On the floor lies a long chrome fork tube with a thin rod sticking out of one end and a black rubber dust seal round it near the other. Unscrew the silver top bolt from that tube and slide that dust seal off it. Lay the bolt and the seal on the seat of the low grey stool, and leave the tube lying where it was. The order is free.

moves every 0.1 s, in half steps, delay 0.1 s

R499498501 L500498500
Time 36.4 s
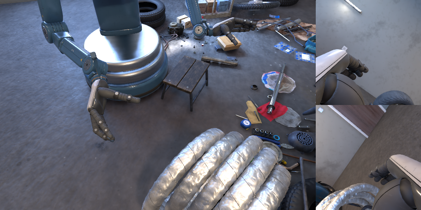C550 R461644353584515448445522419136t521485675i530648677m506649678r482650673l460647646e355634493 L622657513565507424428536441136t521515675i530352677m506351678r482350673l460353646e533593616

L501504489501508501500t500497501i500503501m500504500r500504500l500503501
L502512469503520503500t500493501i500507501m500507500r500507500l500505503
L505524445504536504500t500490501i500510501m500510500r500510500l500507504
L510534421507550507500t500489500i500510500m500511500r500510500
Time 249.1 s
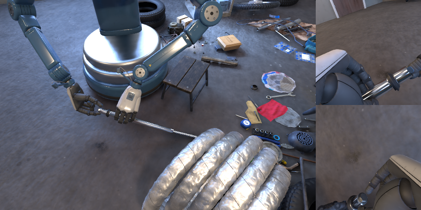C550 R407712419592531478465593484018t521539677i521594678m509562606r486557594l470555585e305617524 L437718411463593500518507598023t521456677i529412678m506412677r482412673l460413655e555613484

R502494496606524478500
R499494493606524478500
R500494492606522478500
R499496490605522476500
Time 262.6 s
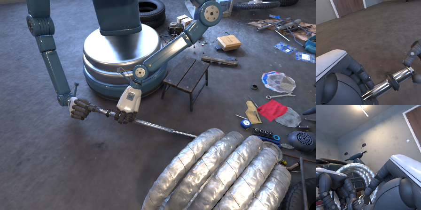C550 R406712418595523476499430429010t522544677i522588678m509562606r486557593l470555584e331631507 L437718411463593500518507598023t521456677i529411678m505412678r482412673l460413655e555613484

hold
Rt499503500
Rt499500499i499501500
Rt499496499i499506500
Rt499494499i499507500
Rt499494499i499507500
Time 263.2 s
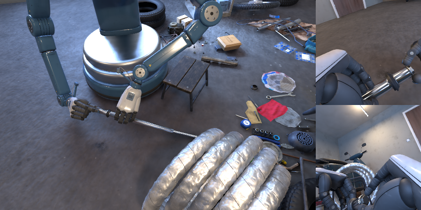C550 R406712417595523477499430428013t521542676i522590678m509562606r486557593l470555584e331631506 L437718411463593500518507598023t521456677i529411678m505412678r482412673l461413655e555613484

Rt500498500i500503500
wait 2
Rm499500500
R500498500506500500500
R501498501527508494500
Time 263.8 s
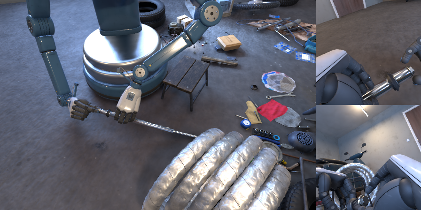C550 R406712417595523477499430428018t521539676i522594678m509562606r486557593l470555584e331631506 L437718411463593500518507598023t521456677i529411678m505412678r482412673l460413655e555613484

R500498503552514489500
R500498506570520486500i501500500
R498496504580524485500
R500496506586526485500
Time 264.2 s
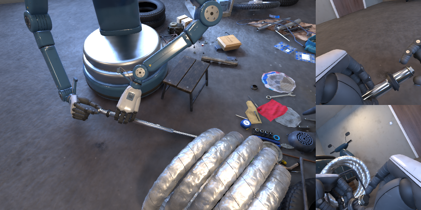C550 R406712417594523477489458410018t521539676i522594678m508562606r486557593l470555584e324629516 L437718411463593500518507598023t521456677i529411678m505412678r482412673l460413655e555613484

R498496504586526485500
R498496504584526486500
R500494506584526486500
R500494506583524485500
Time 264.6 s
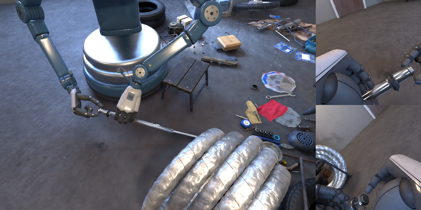C550 R406713418594526476471521407018t521539676i523594678m508562606r486557593l470555584e312621528 L437718411463593500518507598023t521456677i529411678m505412678r482412673l460413655e555613484

R501494504584522484500
R501494501589522485500e469484466
R503494500593524484500
R500496500597524483500e476492419
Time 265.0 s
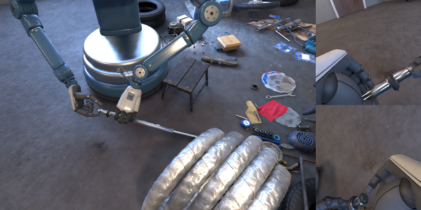C550 R406712419593529477463575445018t521539676i523594678m508562606r486557593l470555584e305617527 L437718411463593500518507598023t521456677i529411678m505412678r482412673l460413655e555613484

R500494497603524480500
R499494496605524479500m499500500
R502494496605524479500
R500496494606522478500
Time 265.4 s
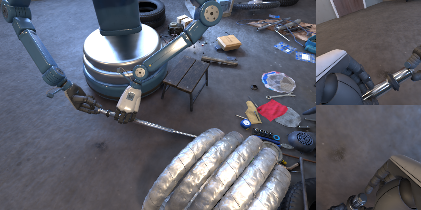C550 R406712419593531479473594519018t521539676i523594678m508562606r486557593l470555584e303616512 L437718411463593500518507598023t521456677i529411678m505412678r482412673l461413655e555613484

R499494490605522476500
R499494490605524476500m499500500
R499496490603524477500
R499500490599524479500
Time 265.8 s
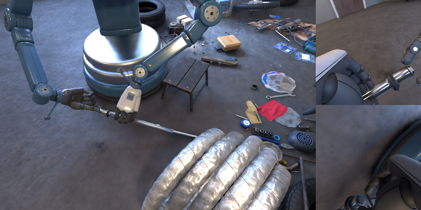C550 R406711419594530484497555583018t521539676i523594678m507562606r486557593l470555584e312621495 L437718411463593500518507598023t521456677i529411678m505412678r482412673l460413655e555613484

R500502492593524478500i501500500m499500500
R502502493580520482500
R503502495563516487500i501500500m498500500
R502502496534510493500i501500500
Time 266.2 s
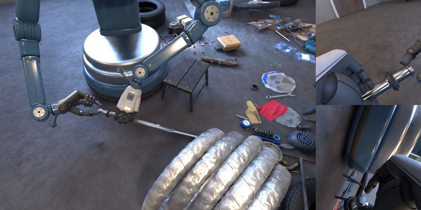C550 R406710418596526486517489598018t521539676i525594678m506562606r486557593l470555584e328626480 L437718411463593500518507598023t521456677i529411678m505412678r482412673l460413655e555613484

hold
Ri501501500
hold
Rt500501500i499502500
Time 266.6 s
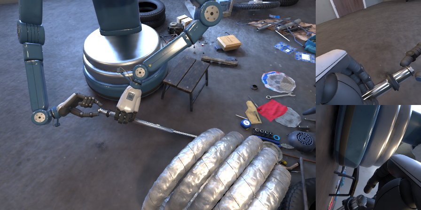C550 R406710418596525486521474594018t521539676i526594678m505562606r486557593l470555584e332626477 L437718411463593500518507598023t521456677i529411678m505412678r482412673l460413655e555613484

R500498500500500500500t500504500i499498500
Ri499494500
Rt500504500i500493500
Rt500499500i500498500m499500500
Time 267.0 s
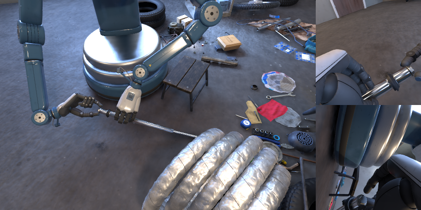C550 R406710418596525486521474594014t521542676i526592678m505562606r486557593l470555584e333626477 L437718411463593500518507598023t521456677i529411678m505412678r482412673l460413655e555613484

Ri500498500
Rt501503499i501499499m498500499
Rt501507498i502495498m499500497r500501498l501500498
Rt501508498i502495498m499500496r500501497l501501497
Rt501504500i501499500m499500496r500501496
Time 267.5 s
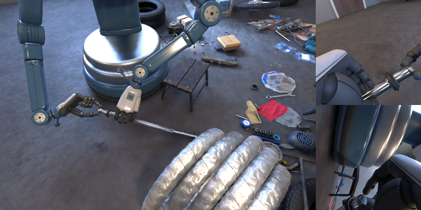C550 R406710418596525486521474594010t521543676i528587677m504562605r486557593l470555584e333626477 L437718411463593500518507598023t521456677i529411678m505412678r482412673l460413655e555613484

Ri498501500m500500497l500501498
Rt500502500i497501500m501500498
Rm502500499l500500499
Ri497500500m502500499
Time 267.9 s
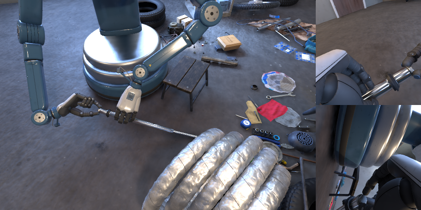C550 R406710418596525486521474594007t521545676i528586677m504562600r486558589l470557581e332626477 L437718411463593500518507598023t521456677i529411678m505412678r482412673l460413655e555613485

R501498501494498503500m502500500
R503498503471492507500m502500500
R503498503446484511500i499499500
R503496506424478514500i498499500m501500500
